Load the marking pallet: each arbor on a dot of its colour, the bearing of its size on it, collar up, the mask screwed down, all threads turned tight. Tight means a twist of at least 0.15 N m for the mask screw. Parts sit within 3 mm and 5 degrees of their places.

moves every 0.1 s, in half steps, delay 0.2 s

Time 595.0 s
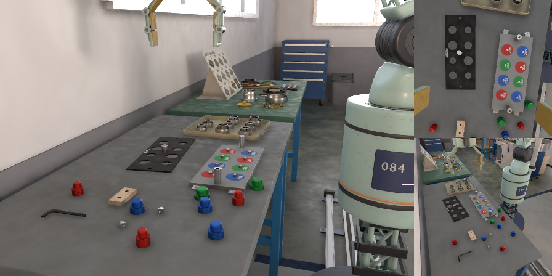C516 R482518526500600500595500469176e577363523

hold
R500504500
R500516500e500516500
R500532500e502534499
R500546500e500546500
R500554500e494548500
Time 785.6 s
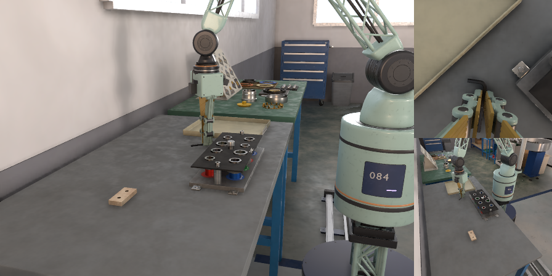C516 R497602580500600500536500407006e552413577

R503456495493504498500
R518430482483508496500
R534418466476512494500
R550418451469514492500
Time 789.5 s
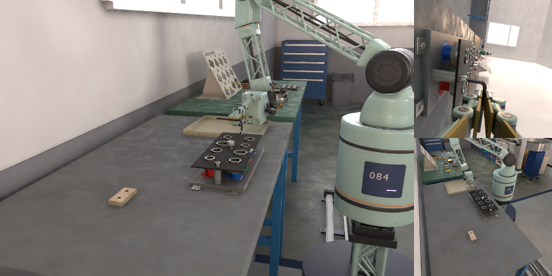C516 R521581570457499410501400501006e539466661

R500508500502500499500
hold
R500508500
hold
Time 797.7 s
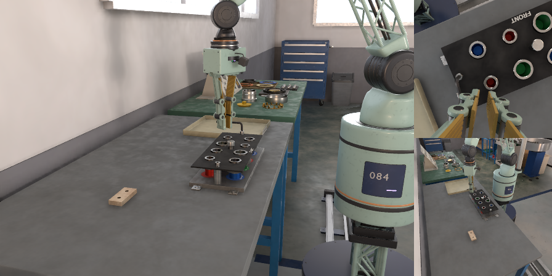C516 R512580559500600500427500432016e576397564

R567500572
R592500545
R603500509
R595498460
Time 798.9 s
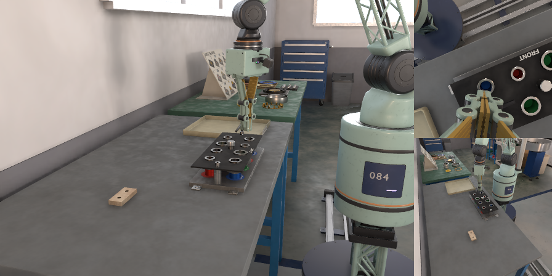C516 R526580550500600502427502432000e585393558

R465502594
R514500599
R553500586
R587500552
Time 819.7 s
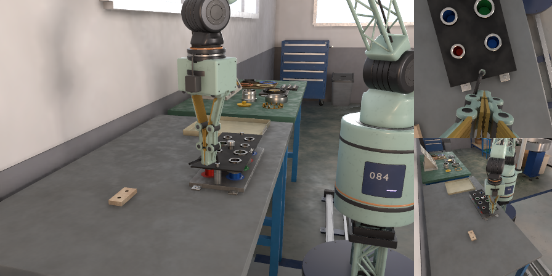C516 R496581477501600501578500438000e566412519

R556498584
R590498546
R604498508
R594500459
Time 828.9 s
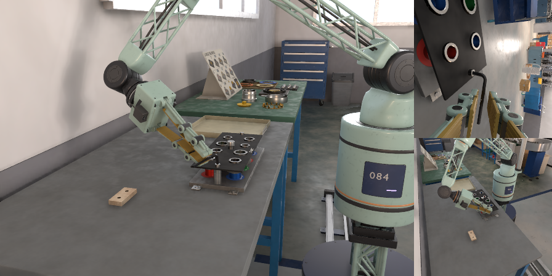C516 R493582480567549444533413463019e517454544

hold
R500500500501500502481
hold
R500500500500500500500
hold
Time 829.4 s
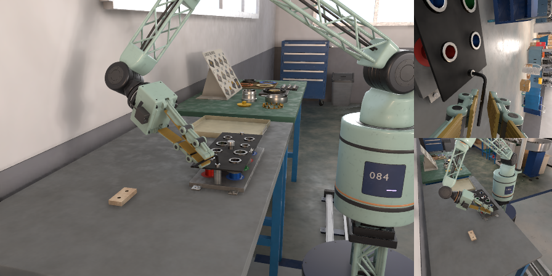C516 R494582480566550444533414462019e517454543

hold
hold
hold
hold
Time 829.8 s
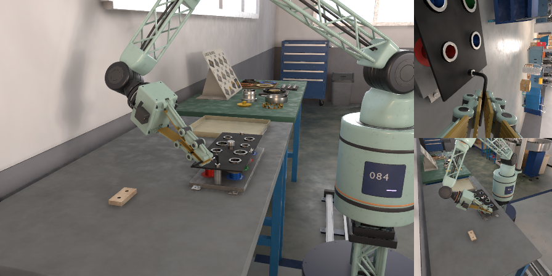C516 R494582480566550444533414462005e517454543

R500494500
R500490500
R500484500
R499482498500498503500
R488478495496494511500
R472480489493486522500
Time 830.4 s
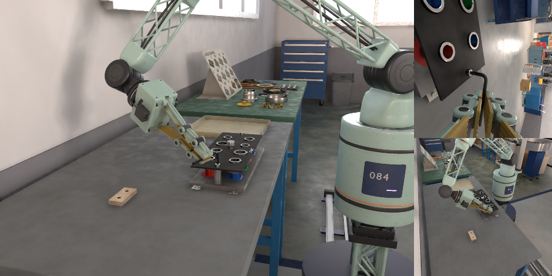C516 R494581480566550444533414462005e518453543

R449488481488476542500
R428500472484466558500
R416508467481460567500
R412514465482456568500
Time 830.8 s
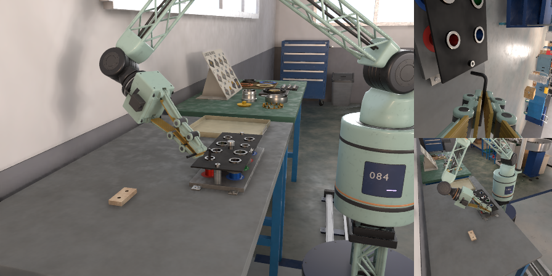C516 R488577478563557448550418471005e520449541

R408518463482454568500
R408520463484452567500
R405524463487448564500
R405524463489446564500
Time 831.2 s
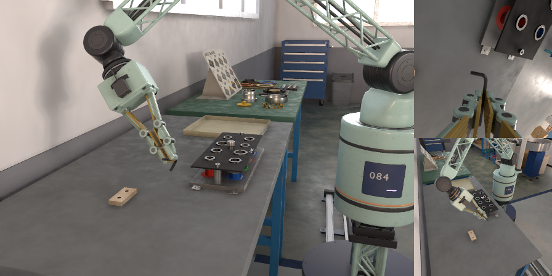C516 R471579471548576457585448503005e523448534

R401528461491444563500
R402528460493442562500
R399530460497440558500
R399530460499440557500
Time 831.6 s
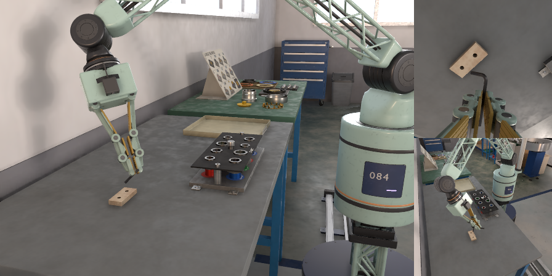C516 R451584464529589465590488543005e524450526

R398536461500438555500
R402536463502438554500
R416536467504448547500
R435534474504460536500
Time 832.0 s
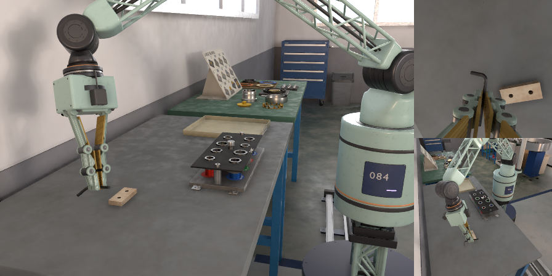C516 R430590456509596472560517578005e521458518

R463538484503478521500
R486538493499492511500
R499524498
R501510502
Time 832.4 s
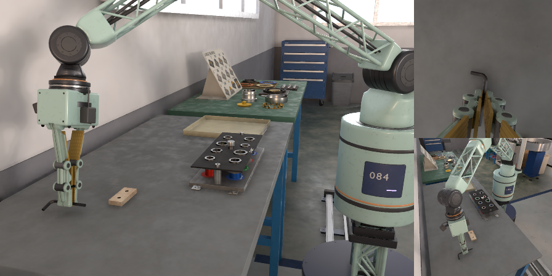C516 R417597451495597476529525592005e519465513

hold
hold
hold
hold
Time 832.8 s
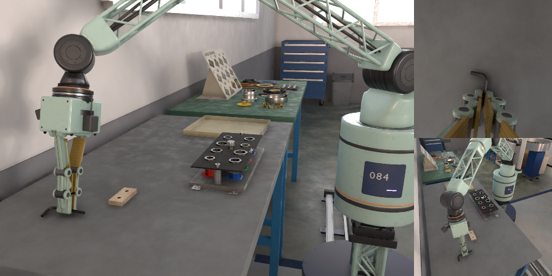C516 R416601450492596475528526592005e519465513

R500500500500500500510
R500500500500500500507
hold
hold
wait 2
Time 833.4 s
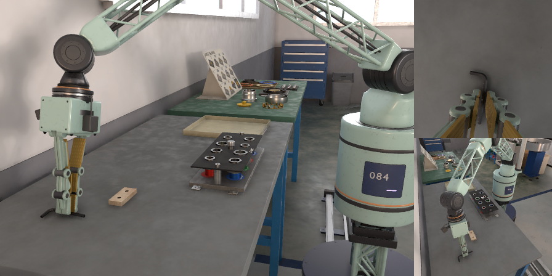C516 R416600450492596475528526592015e519465513

R500488500
R500468500
R500452500
R500452500
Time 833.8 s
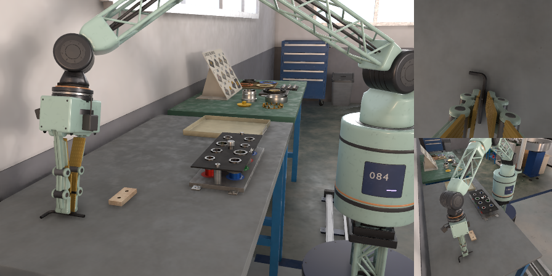C516 R416599450493596475528526592013e519465513

R500466500
R500484500
hold
hold
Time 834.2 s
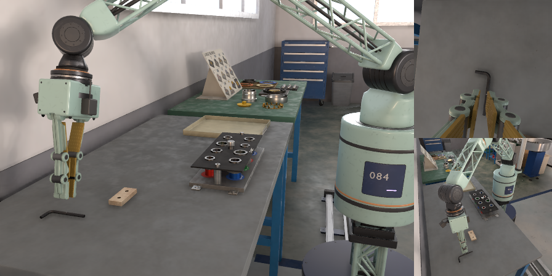C516 R417591451492596475528526592013e522460514

hold
R500480500500500500540
R500454500500500500540
R500422500500500500540
R500408500502500499540
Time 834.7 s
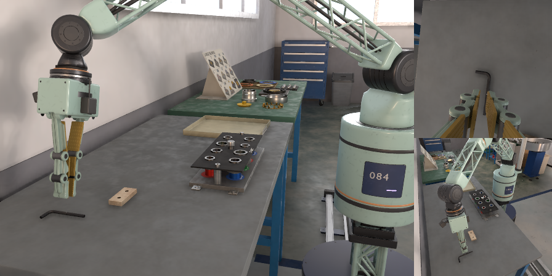C516 R416590450493596475528526592013e522460514

R500404500502500499540
R499410498500500500540
R500428500500500500537
R500450500
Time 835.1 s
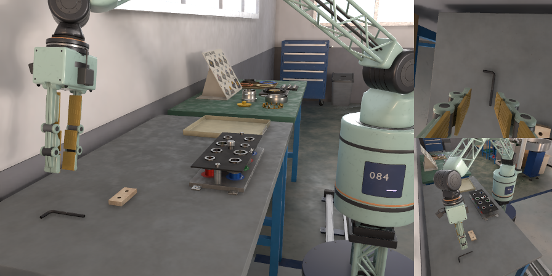C516 R416572450492597475529526592053e526453516

R500478500
R499492498
hold
hold
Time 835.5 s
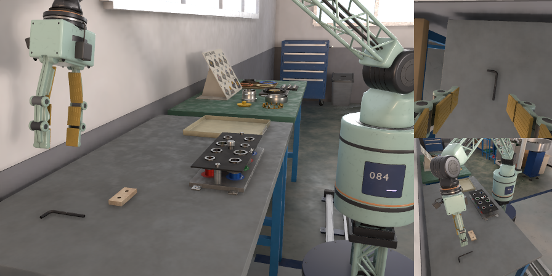C516 R417560451492597475529526592090e528449517

hold
hold
hold
hold
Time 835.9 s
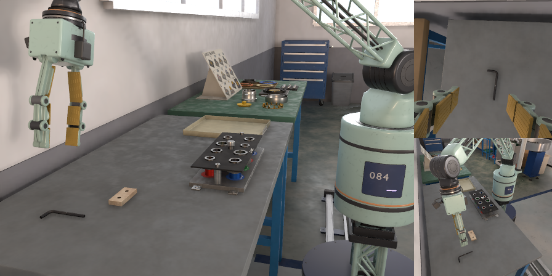C516 R416561450492597475529526592090e528450517

hold
hold
hold
hold
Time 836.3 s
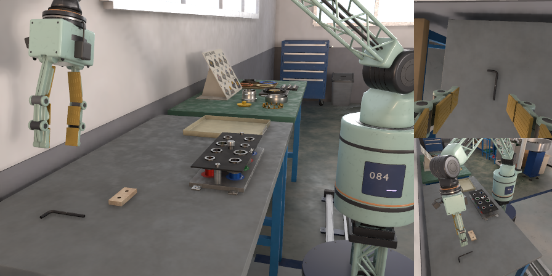C516 R416561450492597475529526592090e528449517

hold
hold
hold
hold
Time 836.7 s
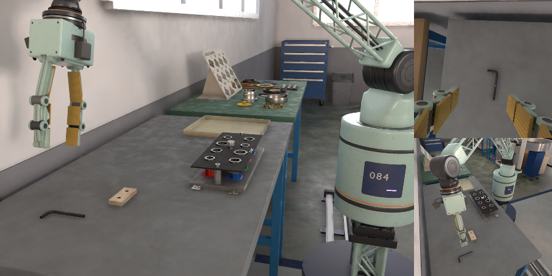C516 R416561450492597475529526592090e528449517

done
